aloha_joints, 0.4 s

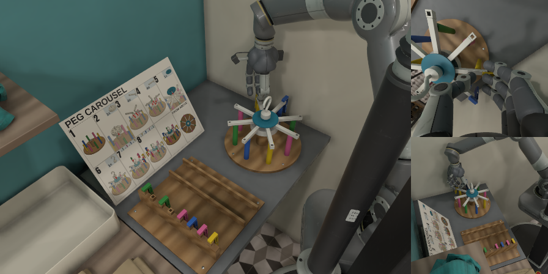R joints -25 33 16 86 -30 78 2, 533 352 142, -6 -2 -100, 95 32 -6, 12, tips 0 -19 176, 30 17 178, 0 16 176, -30 17 178. Torso joints 680. Base. Camera -388 292 847, 68 20 -71, 24 -97 -4
[-0.434, 0.572, 0.279, 1.495, -0.523, 1.359, 0.027, 0.08, 0.000, -0.019, 0.176, 0.030, 0.017, 0.178, 0.000, 0.016, 0.176, -0.030, 0.017, 0.178, 0.680, 0.000, 0.000, 0.000]

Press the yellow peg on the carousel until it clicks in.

[-0.435, 0.584, 0.279, 1.500, -0.519, 1.354, 0.034, 0.11, 0.000, -0.020, 0.176, 0.030, 0.018, 0.178, 0.000, 0.021, 0.181, -0.030, 0.018, 0.178, 0.679, 0.000, 0.000, 0.000]
